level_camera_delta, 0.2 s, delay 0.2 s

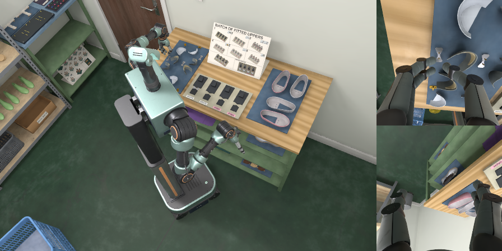R 81 1560 770, 32 93 18, -24 -10 97, 126, tips 0 -75 146, 12 74 147, -12 74 147. L -392 1646 1589, 0 100 -1, 91 0 -42, 12, tips 0 15 145, 12 -14 147, -12 -14 147. Base. Camera 1726, -12 86 49, 99 14 0

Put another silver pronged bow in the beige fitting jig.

R500500500 L496503506501496500501t500500500i500500500m500501500 B500500500
